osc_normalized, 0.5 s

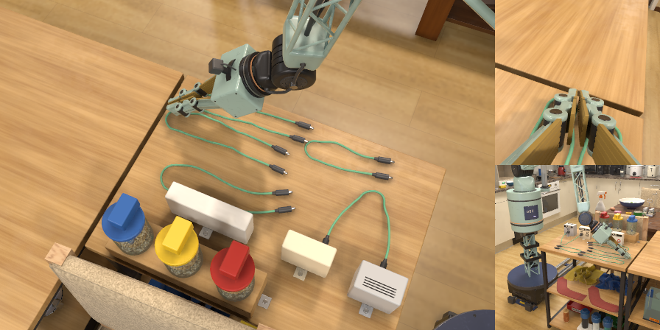R 1004 261 784, 58 50 -64, 65 -76 0, 3. Base. Camera 381 519 1795, 36 -25 -90, -63 -78 -3

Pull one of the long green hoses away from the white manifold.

[0.317, 0.073, -0.009, 0.001, 0.008, -0.167, 0.77, 0.000, 0.000, 0.000]
